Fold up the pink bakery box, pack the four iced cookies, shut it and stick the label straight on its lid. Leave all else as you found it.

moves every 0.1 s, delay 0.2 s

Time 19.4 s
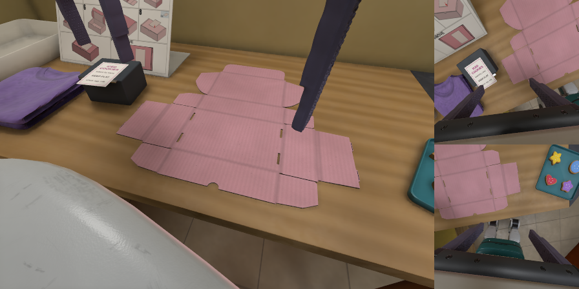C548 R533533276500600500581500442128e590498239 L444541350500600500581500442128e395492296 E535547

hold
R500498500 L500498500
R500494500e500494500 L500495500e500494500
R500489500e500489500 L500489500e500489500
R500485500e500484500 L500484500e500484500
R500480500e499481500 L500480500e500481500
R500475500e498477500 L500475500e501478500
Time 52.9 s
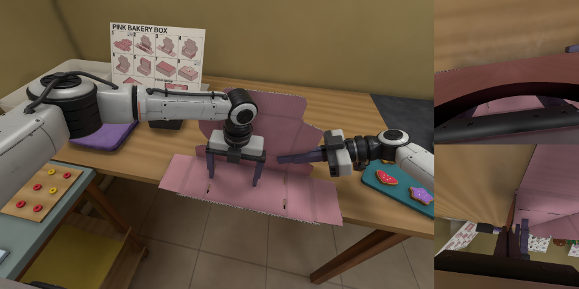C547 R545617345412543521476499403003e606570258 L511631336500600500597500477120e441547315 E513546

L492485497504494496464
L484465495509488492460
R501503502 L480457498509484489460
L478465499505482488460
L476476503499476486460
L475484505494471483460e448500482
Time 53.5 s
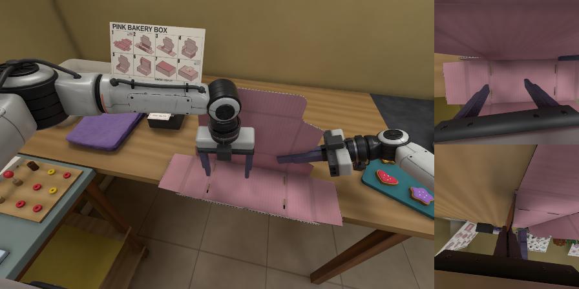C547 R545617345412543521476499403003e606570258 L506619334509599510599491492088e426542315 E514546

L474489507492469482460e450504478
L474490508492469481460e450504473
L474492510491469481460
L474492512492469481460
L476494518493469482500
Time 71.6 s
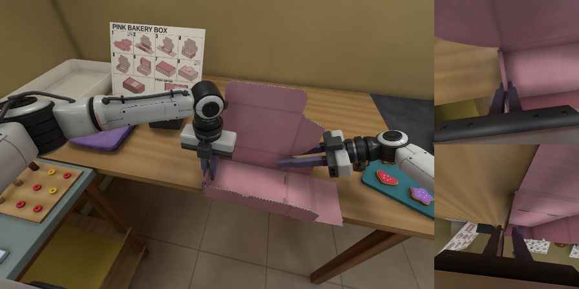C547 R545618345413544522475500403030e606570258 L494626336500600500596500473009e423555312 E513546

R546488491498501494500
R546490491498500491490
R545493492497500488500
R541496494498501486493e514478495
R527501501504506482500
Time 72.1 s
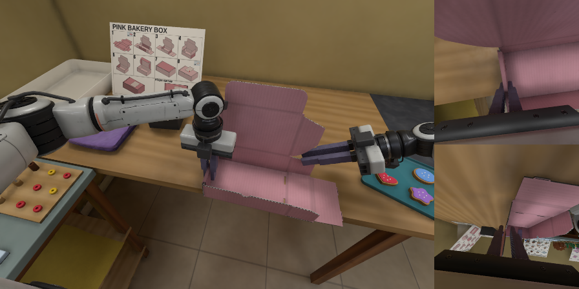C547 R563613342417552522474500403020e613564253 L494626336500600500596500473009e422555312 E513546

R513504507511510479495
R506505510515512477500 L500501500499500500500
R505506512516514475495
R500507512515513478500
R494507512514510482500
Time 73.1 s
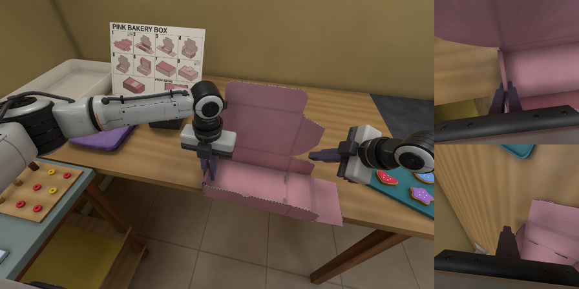C547 R571618348473575560462549422000e623553243 L494626336500600500596500474009e422555312 E513546

R482501467500500500500e507501484
R473502474e501507494
R467500484e494516504
R463501496e487524513
R463500507e481528519
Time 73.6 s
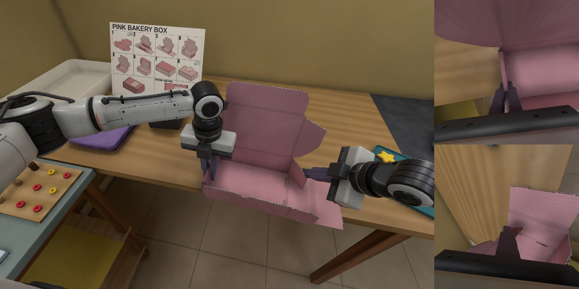C547 R560621334474575561461550422000e626555237 L494626335500600500596500472009e422555312 E513546

R468500519e476528523
R475501528e474526523
R485501523e481518516 L500501500
R495500509e492508505
R504496490e504505490
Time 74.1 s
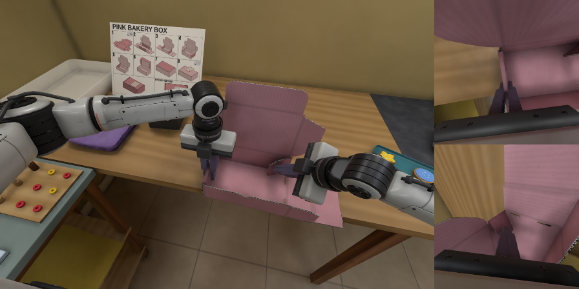C547 R542621339474575560461549422000e615569247 L494626336500600500596500474009e422555312 E513546

R510490475e512507475
R510480471e512506475
R505469476499499500500e510496486
R507473478495496501500
R513485476491492502500
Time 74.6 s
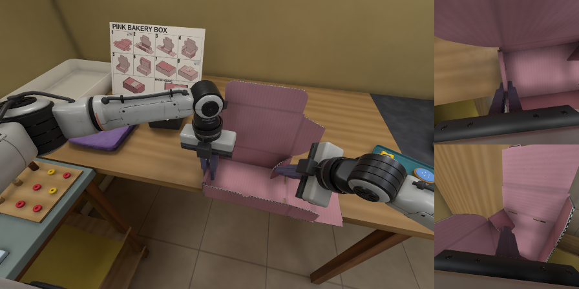C547 R543618335473575560461549422000e616572241 L494626336500600500596500474009e422555312 E513546

R518494472488490503500
R520496471487489503500
R520496471487488503500
R519497470487489503500
R515501467489491503500
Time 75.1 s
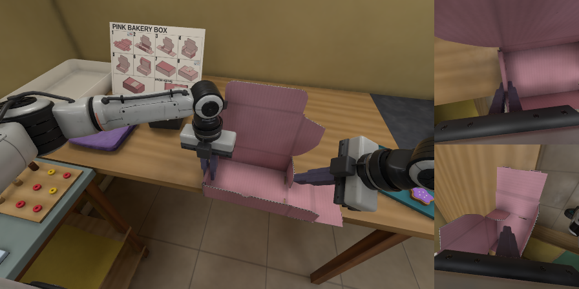C547 R550608321465581546470537412000e624563233 L494626336500600500596500473009e422555312 E513546

R510506464492493502500
R503513464495496501500
R497519468
R493526483
R492531502
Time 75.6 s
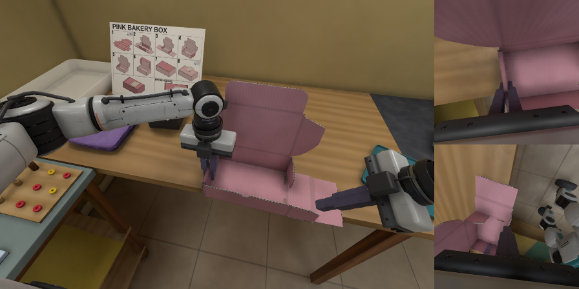C547 R557610301455586523484518403000e629558222 L494626336500600500596500473009e422555312 E513546

R497523519
R504507529
R503497534e492505526
R497496535
R487496532
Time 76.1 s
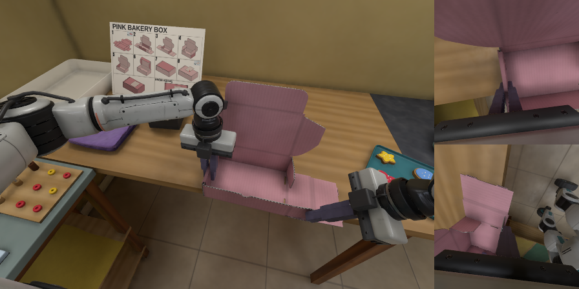C547 R556621303454586522485517403000e627563225 L494626336500600500597500474009e422555312 E513546

R479497526
R472498518
R467500510
R465502499
R467502490
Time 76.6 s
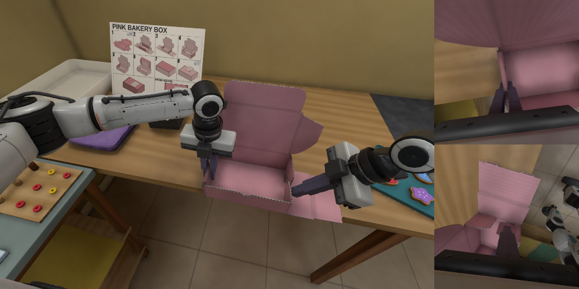C547 R548620318455586522485517403000e619567241 L494626336500600500597500474009e422555312 E513546

R478502489
R491501495
R507496505
R520488514
R519475513
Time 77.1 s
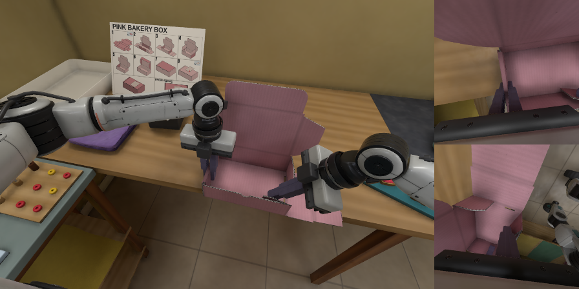C547 R534620316455586523484517403000e615570245 L494626336500600500596500473009e423555312 E513546

R507462506
R500468502e503485507
R499486500
hold
hold
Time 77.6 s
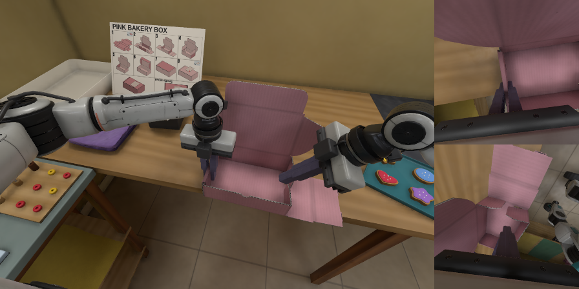C547 R540607320455586523484518403000e617564248 L494626336500600500596500473009e423555312 E513546

hold
hold
hold
R511501488508491497500
R522500475516482494500
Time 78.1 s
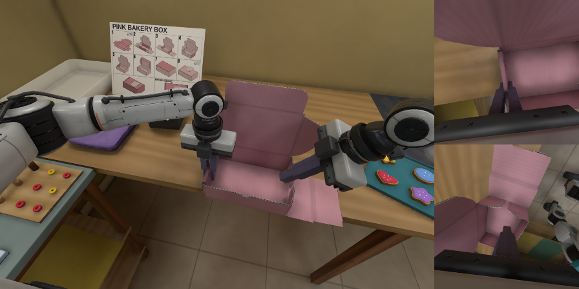C547 R540606320455586523484517403000e617563248 L494626335500600500596500473009e422555312 E513546

R526500469518479494500
R524500470518478494500
R524502471517478493500
R524504473517478493500
R525511477517478494500
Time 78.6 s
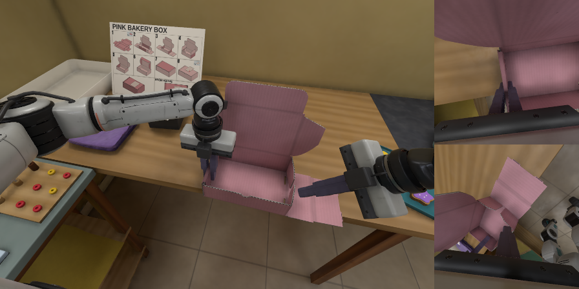C547 R549606310455584530511539408000e627560229 L494626336500600500596500473009e422555312 E513546

R526517481518478494500
R526521485518478494500
R526524487518478493500
R526526488517479493500
R524526488516480493500
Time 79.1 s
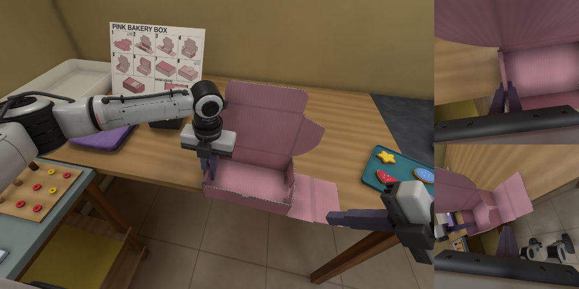C547 R564613296450577539553563443000e632549204 L494626336500600500596500473009e422555312 E513546

R519532492513485495500
R512538498508491497500
R507536505
R505529512501498499500
R506517520
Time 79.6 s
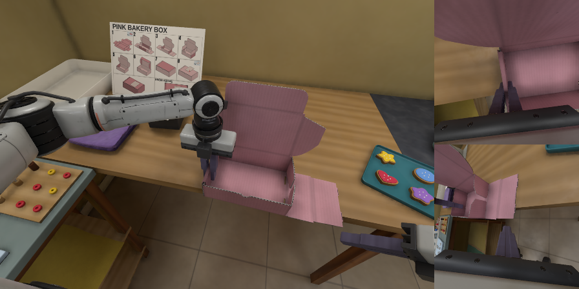C547 R574628291445572542570567477000e632547199 L494626336500600500596500473009e423555312 E513546

R507505525
R505487519
R502472508
R498465503499500500500
R495466504498499500500
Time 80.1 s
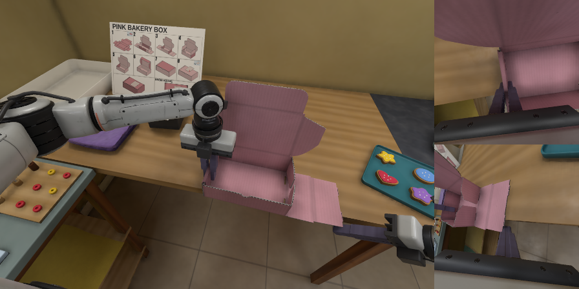C547 R578636301444572542571567481000e630557206 L494626335500600500596500474009e422555312 E513546

R492468508497498500500e502492508
R488469511497497500500
R484471514497497500500
R482475515496497499514
R480478517495496498508
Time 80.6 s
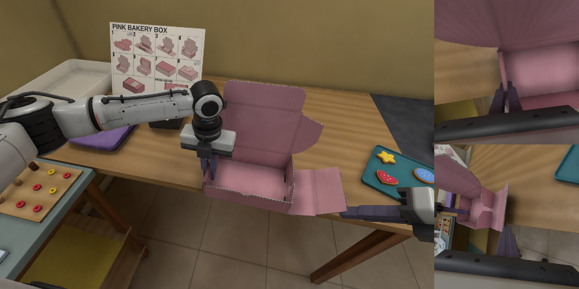C547 R576619304444573539572566480000e632551208 L494626336500600500597499475009e422555312 E513546

R479481519494496497517
R478485521493496495500
R477489521492496494516
R475493521492496494500
R475496520492496493519
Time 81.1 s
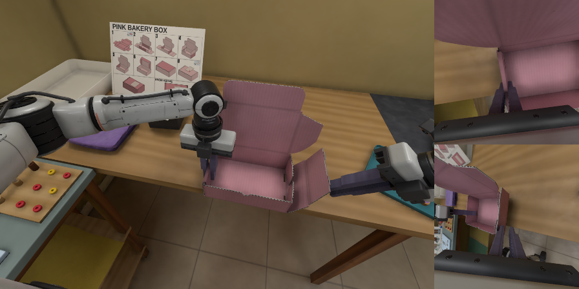C547 R566607312445579527576561479014e629556227 L494626336500600500597500475009e422555312 E513546

R477501518494497494500
R479506515497499495508
R481512511499501495500
R483516508500501494506
R486522506499500493500
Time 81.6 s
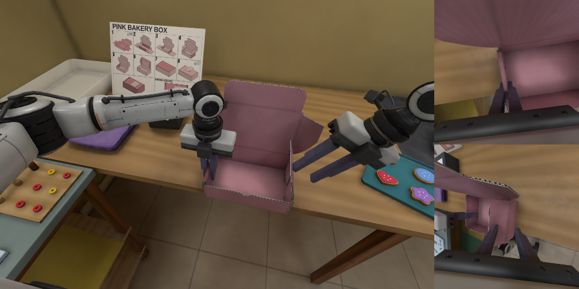C547 R552605323454588512585547477048e618558250 L494626336500600500597500474009e423555312 E514546

R490524504498500493496
R495519502497501490500
R498513500497501486490
R500510500497500485500e483490521
R501511500496500486492
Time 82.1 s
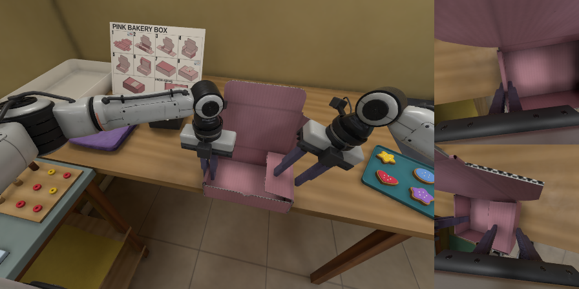C547 R545614326464593509590537475054e610559259 L494626336500600500597500474009e423555312 E513546

R502511499496500487500
R502512499497500489490
R504511498497500492500
R503510499498500494490
R505507498499500496490
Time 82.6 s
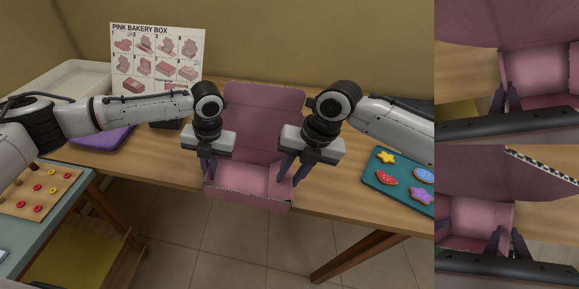C547 R547619326492600503596508473028e602555269 L493626336500600500597500475009e423555312 E513546

R503504498499500497491
R504503498499500498491
R505503498499501499492
R505503498499501500492
R504503498498501499492
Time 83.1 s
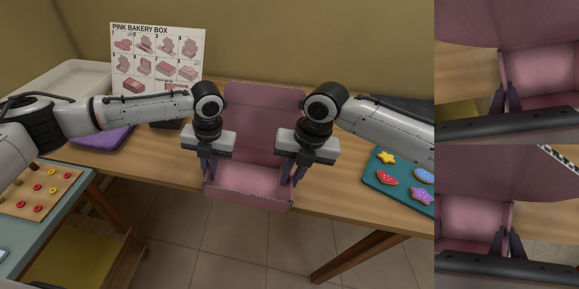C547 R548621326500600501597501474016e600555270 L494626336500600500597500474009e423555312 E513546

R503502499498501498493
R502501499498501498493
R502500499498502498493
hold
hold
hold
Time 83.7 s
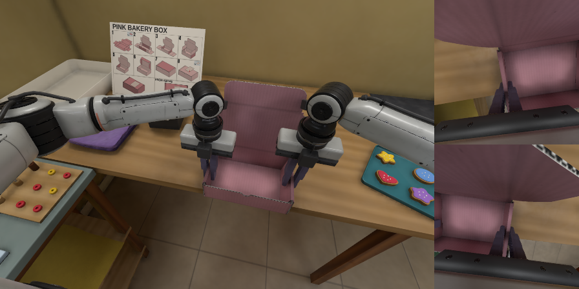C547 R549620325499600502597502474013e601555269 L494626336500600500597500474009e423555312 E513546

R502499499
R502497499
hold
R502500500499501499494
hold
hold
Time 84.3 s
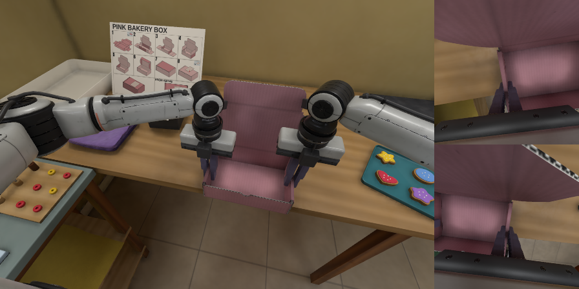C547 R549620325500600501597501474009e601554270 L494626336500600499597499474009e422555312 E513546

R500499501
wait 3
R500500501499501500506
R500501501
R500504500
R500507500
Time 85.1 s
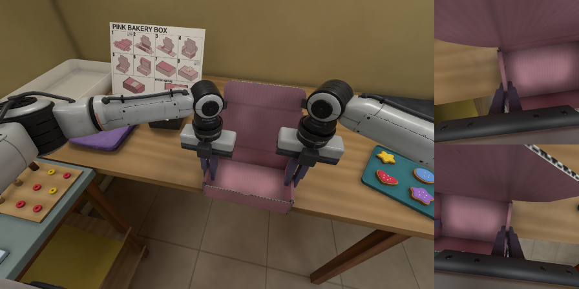C547 R549619325500600501597500474009e600554270 L494626336500600499597499474009e423555312 E513546

R500509500
R500513500
R500517500
R501521500
R501523500499501500506
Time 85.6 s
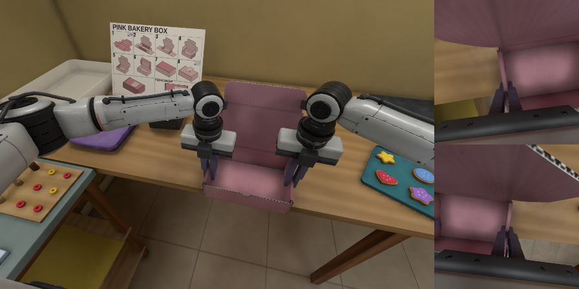C547 R549620326500600501597500474009e600555270 L494626336500600500597500474009e423556312 E513546

R500525499
R500525499
R500525498
R500521498
hold
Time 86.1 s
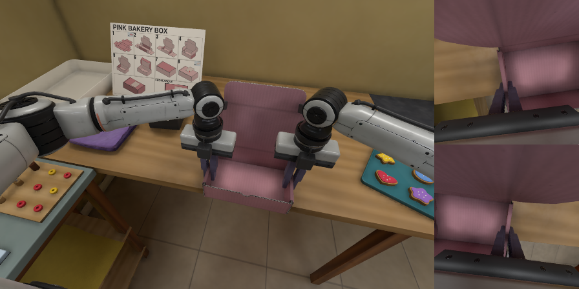C547 R549624326501600501597499474010e599557271 L494626336500600500597500474009e423556312 E513546

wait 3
R500511498
R500503498
R500501498
hold
hold
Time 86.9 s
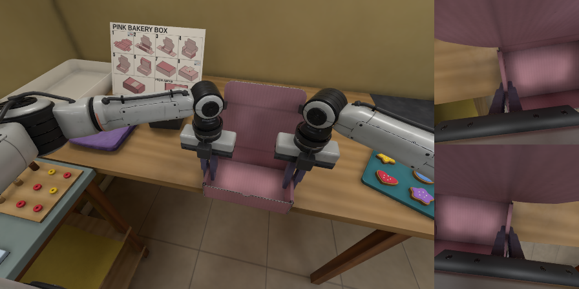C547 R549624326500600501597500474009e600557270 L494626335500600500597500474009e423555312 E513546

R507495509499500500500 L507495508500500500500
R514490518499499500500e497490505 L514490515500499500500
R511492515e497491505 L511492513
Re499496502
L500499500
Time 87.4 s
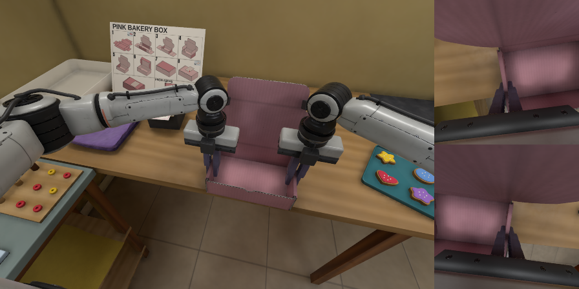C547 R552622329500600500597500475009e599555270 L497624339500600499597500475009e426554313 E514546

R500499500 L500499500501500500500
B501500500
B509500500
B523500500
B539500500
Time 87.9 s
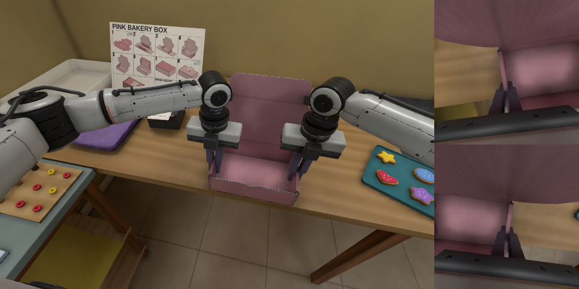C547 R553621330500600500597500475009e599554271 L497623340500600499597500475009e427554313 E513546

B549500500
B553500500
B550500501
B541500501
B527500500
